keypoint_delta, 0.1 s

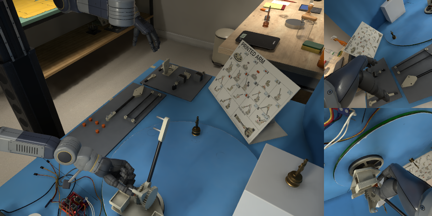R -96 716 441, 77 14 -62, 36 70 62, 4, tips 16 32 125, 16 57 125, 6 44 66, -10 42 58, -21 41 53. L -88 564 1123, 0 100 0, -87 0 49, 96, tips 15 12 123, 21 -106 124, 4 -106 125, -13 -107 122, -28 -104 102. Base. Camera 816, 0 65 76, 100 1 0

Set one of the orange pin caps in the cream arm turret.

R502503497502502503499495497t501506499i500494498m500500500r500500500l500501500 L500500500 B500500500
